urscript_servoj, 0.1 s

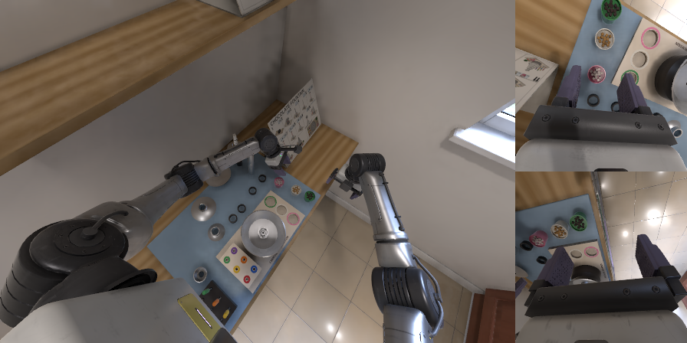R joints 58 5 -58 57 49 -93 41, 628 -45 1031, 0 0 -100, 0 -100 0, 94. L joints 32 29 -32 84 64 -77 130, 569 192 997, 15 -51 -85, -96 -28 0, 55. Torso joints 612. Base. Camera 209 41 1662, 36 30 -88, 64 -77 0
servoj([1.0172, 0.0929, -1.0181, 0.9944, 0.8495, -1.6252, 0.7216]) # right
rq_move(0) # right
servoj([0.5550, 0.5012, -0.5606, 1.4678, 1.1127, -1.3526, 2.2768]) # left
rq_move(105) # left
set_torso([0.612])
set_base([0.000, 0.000, 0.0000])

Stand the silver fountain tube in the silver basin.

servoj([0.3875, 0.5666, -0.4686, 1.6557, 1.1244, -1.2556, 2.3786]) # left
rq_move(119) # left
